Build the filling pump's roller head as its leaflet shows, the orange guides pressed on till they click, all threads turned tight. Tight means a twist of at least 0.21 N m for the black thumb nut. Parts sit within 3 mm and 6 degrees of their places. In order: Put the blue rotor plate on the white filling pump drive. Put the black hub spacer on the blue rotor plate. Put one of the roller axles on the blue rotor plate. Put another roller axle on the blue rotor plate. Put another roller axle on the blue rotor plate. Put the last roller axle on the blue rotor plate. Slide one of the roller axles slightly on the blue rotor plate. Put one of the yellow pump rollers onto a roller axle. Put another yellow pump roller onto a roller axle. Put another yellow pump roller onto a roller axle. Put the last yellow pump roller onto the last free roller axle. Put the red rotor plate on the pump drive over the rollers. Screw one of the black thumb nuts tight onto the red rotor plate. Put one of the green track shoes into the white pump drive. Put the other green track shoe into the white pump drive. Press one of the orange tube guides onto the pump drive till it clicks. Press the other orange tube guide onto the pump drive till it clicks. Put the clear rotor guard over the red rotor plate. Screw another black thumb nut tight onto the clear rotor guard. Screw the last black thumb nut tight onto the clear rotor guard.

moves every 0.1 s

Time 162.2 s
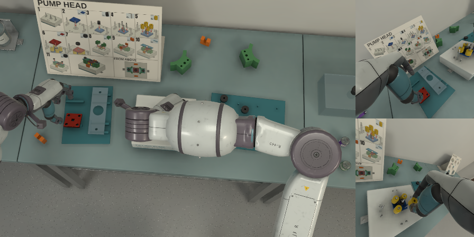C571 R498818357501600500575499566007t521538653i524575655m509555579e587745311 L414816364521598493468501405043t521485653i521399654m508445593e336781247

hold
hold
hold
R500500500
hold
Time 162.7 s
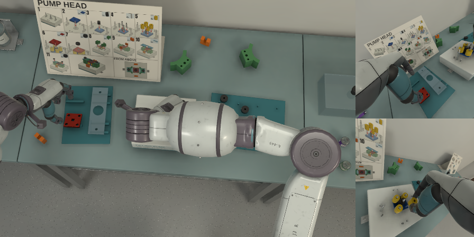C571 R498820357500600500575500566007t521538653i524575655m509555579e587746311 L414816364521598493468501405043t521485653i521399654m508445593e336781247

hold
hold
hold
R500505501500501499500
R500511501501501498500
R500513501
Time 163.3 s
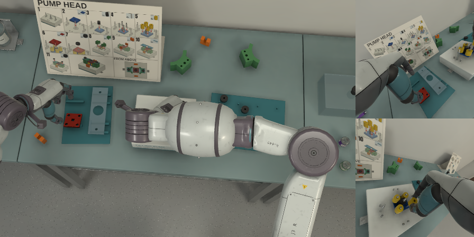C571 R498822357502600501576498565007t521538653i524575655m509555579e586747312 L414816364521598493468501405043t521485653i521399654m508445593e336781247

R500510501501500499500
hold
hold
hold
hold
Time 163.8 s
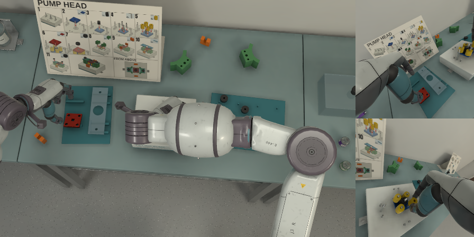C571 R498824357502600501576497565007t521538653i524575655m509555579e585748313 L414816364521598493468501405043t521485653i521399654m508445593e336781247

R500506500
R500511500
R500515500
R500514500e498504502
R500512500
